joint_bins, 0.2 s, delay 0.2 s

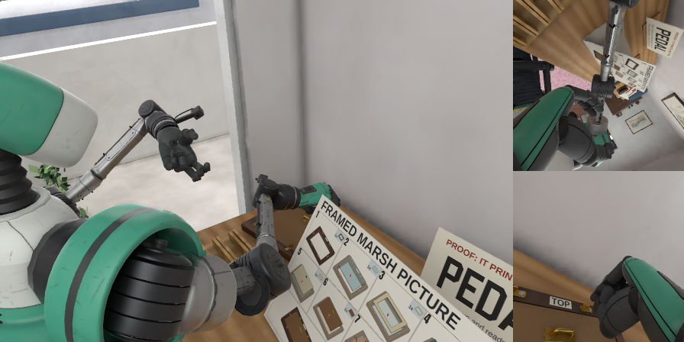R joints 55 5 -44 50 -32 -71 83, 720 -193 53, 39 -34 -86, 65 -56 51, 0, tips 21 44 80, 17 48 124, 6 43 74, -10 40 66, -22 39 60. L joints 54 22 -29 91 120 -96 125, 414 -17 345, -45 -81 38, 21 32 93, 51, tips 15 -14 124, 24 -79 125, 6 -80 125, -10 -41 66, -22 -39 60. Torso joints 285. Base. Camera -221 -544 714, 76 46 -46, 48 -87 -8

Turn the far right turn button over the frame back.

128 128 128 128 128 128 128 0 128 128 128 128 128 128 128 128 128 128 128 128 128 128 128 128 128 128 128 128 128 128 135 128 128 128 128 128 128 128 128 128 128 128 128 128 128 128 128 128 128 128
